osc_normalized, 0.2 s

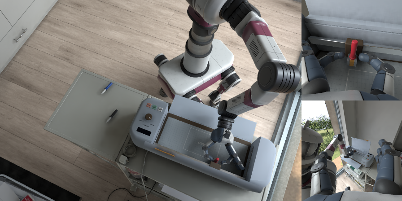R 289 -79 1497, 20 98 -7, 98 -20 -3, 126, tips 0 -75 145, 23 74 147, 0 74 147, -23 74 147. L 437 628 977, 73 65 -23, 66 -75 0, 32, tips 0 26 129, 23 -101 130, 0 -24 130, -23 -98 133. Camera 762 695 2092, -20 -37 -91, -85 53 -3

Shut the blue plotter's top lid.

[0.000, 0.000, 0.000, 0.000, 0.000, 0.000, -1.00, 0.000, 0.000, 0.000, 0.000, 0.000, 0.000, 0.000, 0.000, 0.000, 0.000, 0.000, 0.000, -0.049, -0.040, 0.098, 0.000, 0.000, 0.000, 0.49, 0.000, 0.000, 0.000, 0.000, 0.000, 0.000, 0.000, 0.000, 0.000, 0.000, 0.012, 0.007]
